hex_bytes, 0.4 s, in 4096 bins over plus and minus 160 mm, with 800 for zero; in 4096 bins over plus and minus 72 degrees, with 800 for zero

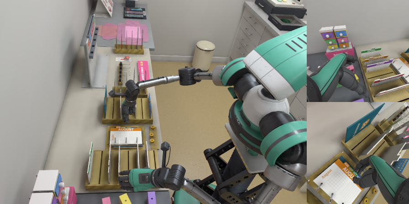R -65 959 936, 9 87 -49, -28 49 82, 14, tips 15 33 125, 23 62 125, 6 61 125, -10 40 64, -21 39 58. L 6 830 526, -10 83 55, 99 1 16, 96, tips 15 12 123, 21 -106 124, 4 -106 125, -13 -107 122, -28 -104 102. Base. Camera 1001, 6 65 75, 100 -9 0

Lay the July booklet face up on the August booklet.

81D62359875779C644DE28008008008008008008008008008017FC80E7FF7FD80E800800800800800800000800800800800800800800800800800800800800800800800800800
